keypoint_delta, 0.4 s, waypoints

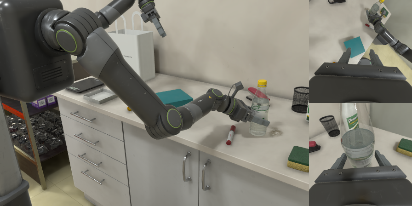R 384 503 1006, 91 42 4, 4 0 -100, 88. L 23 202 1253, 43 84 -33, -15 -30 -94, 58. Camera 571, -2 39 92, 100 5 0

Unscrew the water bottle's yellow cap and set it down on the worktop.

R498369499440580497440579497 L500500500
